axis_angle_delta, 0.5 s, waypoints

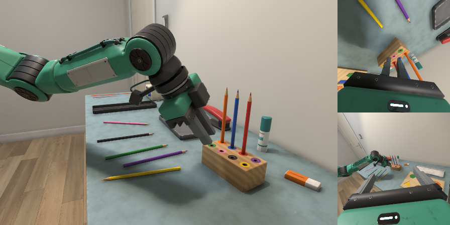R 507 -474 1104, 73 65 -22, 65 -75 -7, 110. L 776 -135 872, 56 -7 -83, 66 64 39, 18. Camera 552 -484 1050, 34 89 -30, 93 -36 0

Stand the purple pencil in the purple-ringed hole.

right position: 0.0 0.0 0.0
left position: -1.8 2.6 0.3; rotation: 0.46 0.25 -0.85 44.0; gripper: 2.4
